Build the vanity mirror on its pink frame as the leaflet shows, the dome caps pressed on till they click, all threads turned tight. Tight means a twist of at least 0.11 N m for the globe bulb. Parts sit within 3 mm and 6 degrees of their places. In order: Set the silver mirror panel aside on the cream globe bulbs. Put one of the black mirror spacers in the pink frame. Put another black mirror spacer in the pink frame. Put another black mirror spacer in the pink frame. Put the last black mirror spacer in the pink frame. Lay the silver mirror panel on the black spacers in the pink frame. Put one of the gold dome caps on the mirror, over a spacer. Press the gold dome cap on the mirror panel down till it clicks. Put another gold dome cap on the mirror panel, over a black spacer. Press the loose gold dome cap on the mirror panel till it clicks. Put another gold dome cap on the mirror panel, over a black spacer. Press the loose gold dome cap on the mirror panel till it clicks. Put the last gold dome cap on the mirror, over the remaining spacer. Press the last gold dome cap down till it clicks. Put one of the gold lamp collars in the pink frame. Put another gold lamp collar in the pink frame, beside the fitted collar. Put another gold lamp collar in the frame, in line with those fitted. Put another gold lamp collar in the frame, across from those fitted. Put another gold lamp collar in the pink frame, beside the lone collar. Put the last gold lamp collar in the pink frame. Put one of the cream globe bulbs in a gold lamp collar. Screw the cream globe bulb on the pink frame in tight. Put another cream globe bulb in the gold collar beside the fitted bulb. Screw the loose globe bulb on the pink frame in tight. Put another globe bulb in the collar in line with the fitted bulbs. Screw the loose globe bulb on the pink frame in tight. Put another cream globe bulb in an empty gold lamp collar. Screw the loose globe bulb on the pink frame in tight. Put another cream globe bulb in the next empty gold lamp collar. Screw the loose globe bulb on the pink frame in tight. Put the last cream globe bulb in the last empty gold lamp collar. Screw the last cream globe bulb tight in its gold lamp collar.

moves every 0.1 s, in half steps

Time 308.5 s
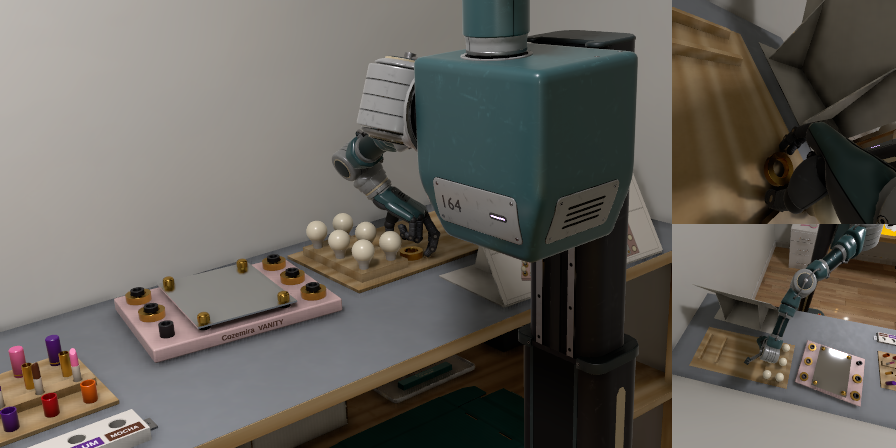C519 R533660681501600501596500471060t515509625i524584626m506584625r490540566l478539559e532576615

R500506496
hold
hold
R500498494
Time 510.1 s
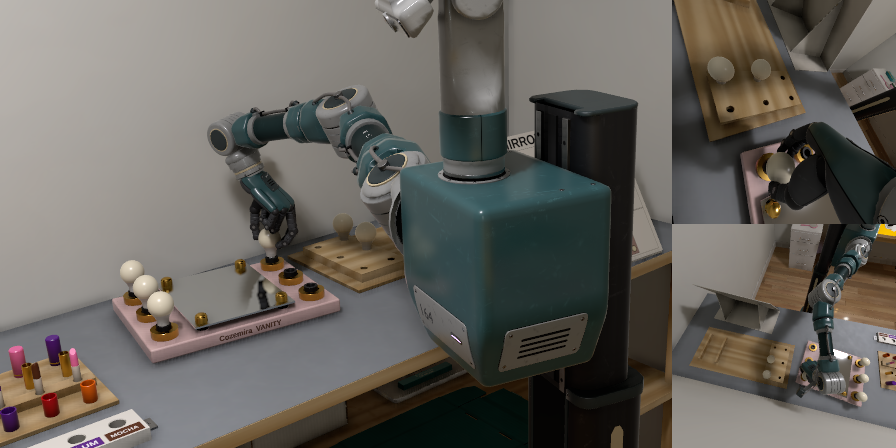C519 R462644665478597510590524463036t515520624i524572625m506571625r490543555l478542551e507575610

R503496492500552498500
hold
hold
R505496494500500500500
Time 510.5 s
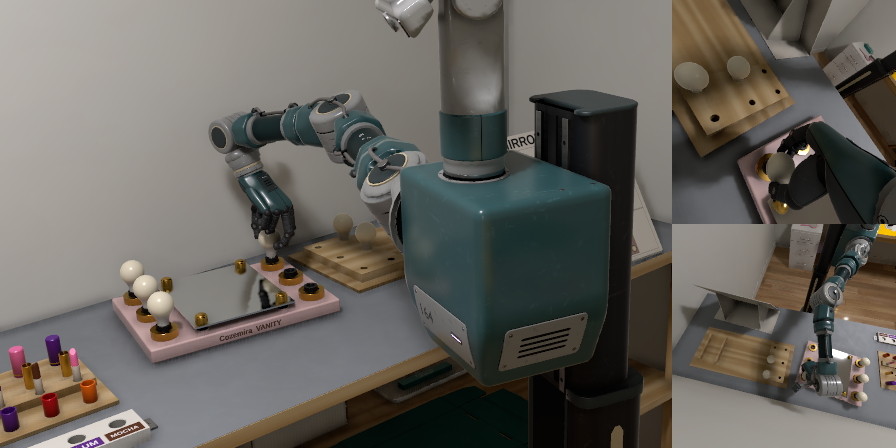C519 R462644665480597513583524449036t515520624i524572625m506571625r490543555l478542551e504577610

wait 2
R504496496t500511498i499496499m500495499
R504496496502496500500t500501500i500499500m500499500
Rt500499500i500501500m500501500
R504496496500494500500t500499500i500501500m500502500
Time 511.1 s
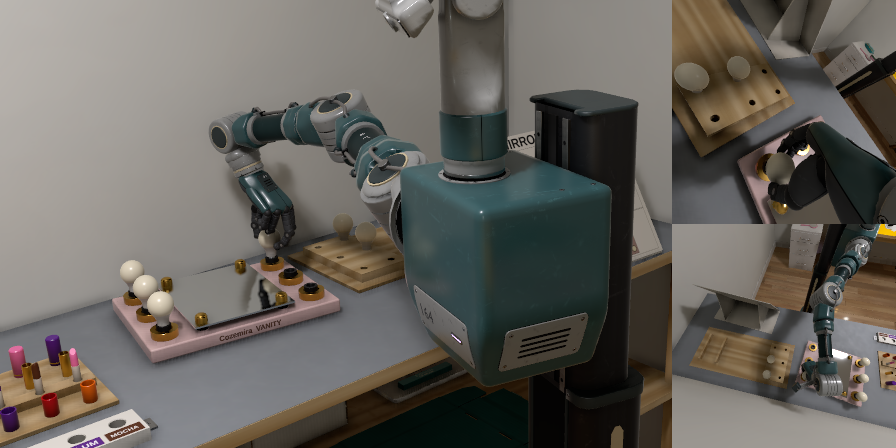C519 R462643665480597514583524450039t515518625i524573625m506572626r490543555l478542551e505577610

R502498498500482500500t500499500i500502500m500502500
R502500498500464500500t500498500i500503500m500503500
R502500500500430500500t500493500i500508500m500509500r500499502l500499501
R504498502500398500500t500493500i500508500m500509500r500498506l501498505e536486505
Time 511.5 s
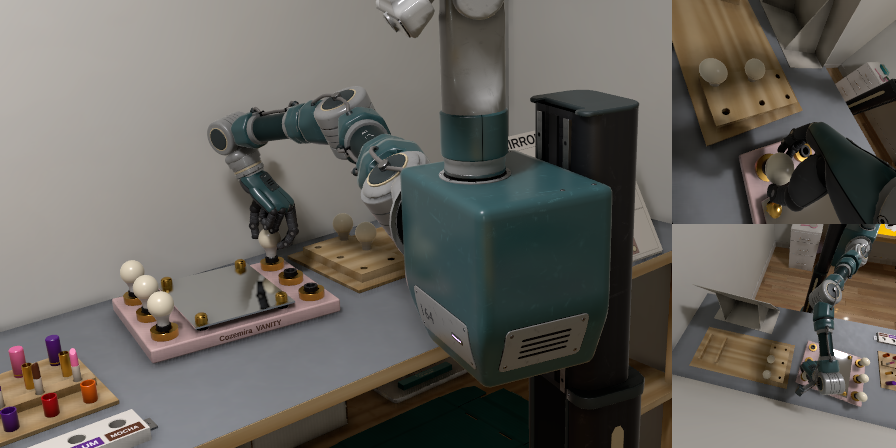C519 R462643665477597508593524472046t515515625i524577625m506576625r490543556l478541551e507575610

R502498502500380500500m500507500r500498504l500499504
R502498502500376502500i500503500r500499507l500499503
R500498502500376500500r500499505l500500502
R498498502500378500500
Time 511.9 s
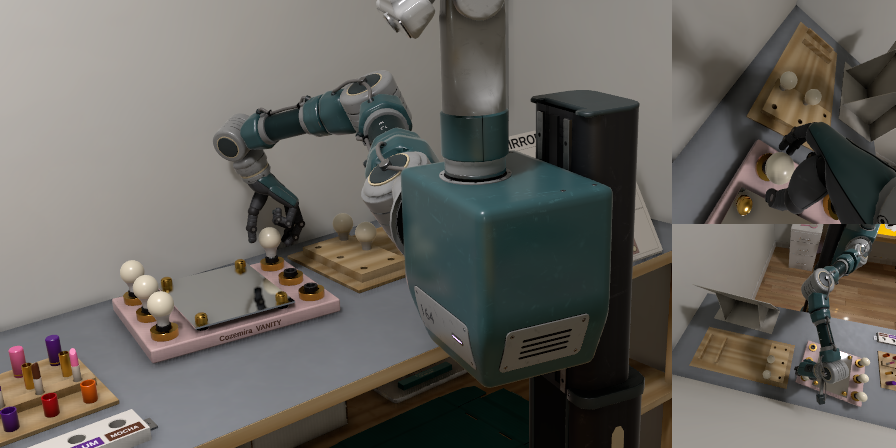C519 R462643665479597487582524552058t515510625i524583625m506583625r490541564l478540556e519569611

R496498500500378500500r500500502l501500502
R496498500500376502500
R496498498500376502500r500500501l500500502
R496498498500378500500l500500502
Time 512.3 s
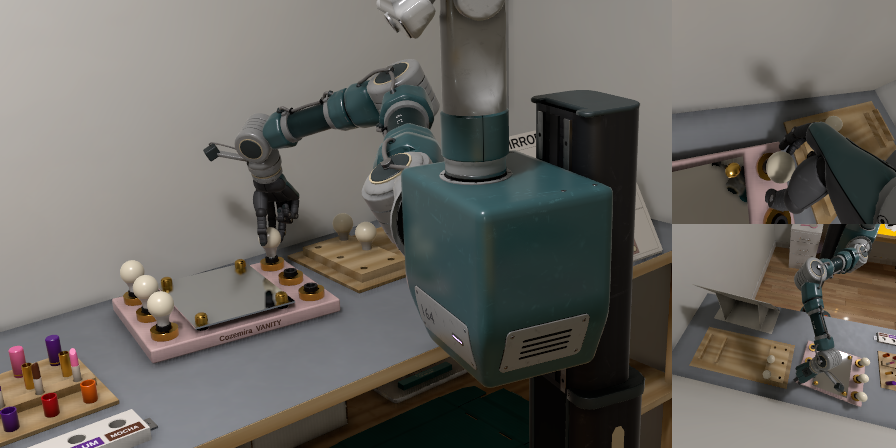C519 R462643664497597475514525596058t515510625i524583625m506583625r490540566l479540558e530566610

R496498498502382500500
R496498498502386500500
R496500496500388500500l501499501
R497500494500390500500
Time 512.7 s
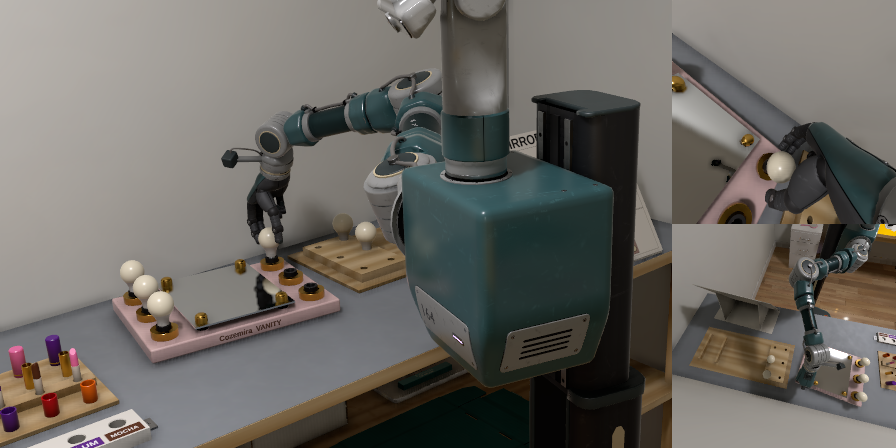C519 R462643664516597480441525576058t515510625i524583625m506583625r490540566l479539559e537571610

R497500494500390500500
R497498492500390500500
R499498492500386500500
R499498492500382500500
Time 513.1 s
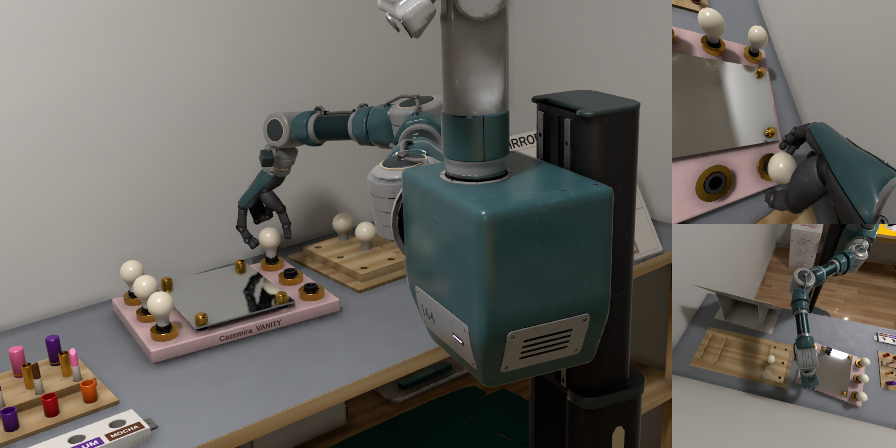C519 R462643664525597494406526523058t515510625i524583625m506583625r490540566l479539560e535581612

R501498492500378500500
R501498492500376500500
R503498492500374500500
R503498492500376500500
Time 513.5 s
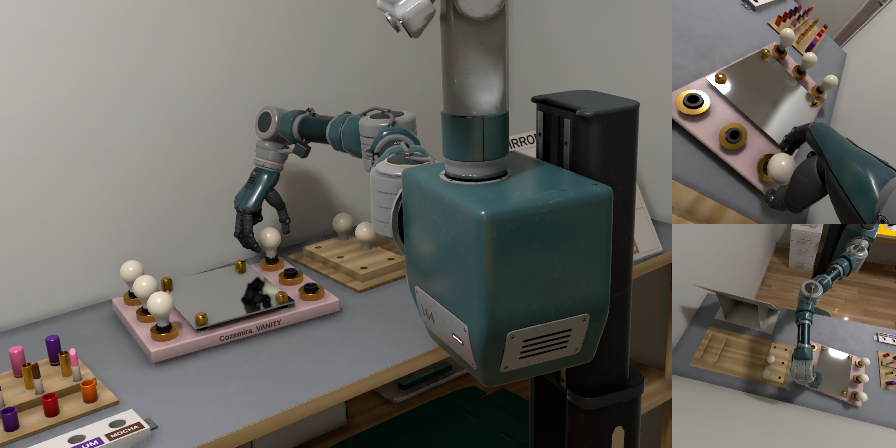C519 R462643665521597514421526445058t515510625i524583625m506583625r490540566l479539560e520586612

R505498492500382500500
R505498492500398500500
R507498495502424500500
R507500495502458498500
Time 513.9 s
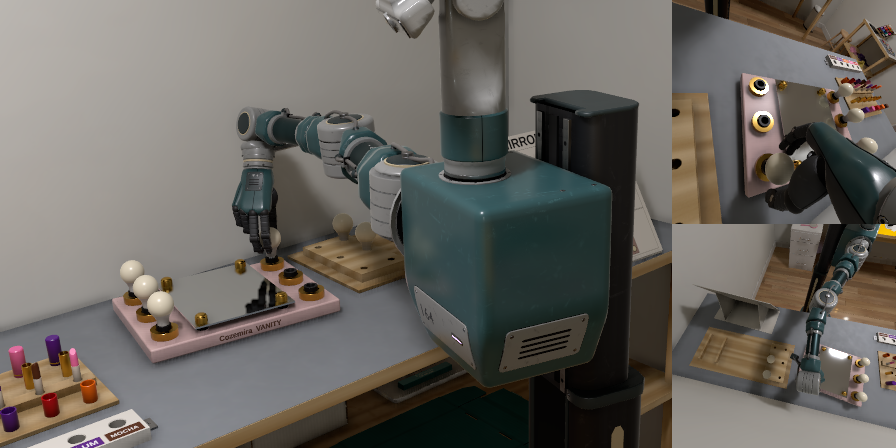C519 R461643665504597525486525404058t515510625i524583625m506583625r490540566l479539560e504585610

hold
hold
hold
R503496492
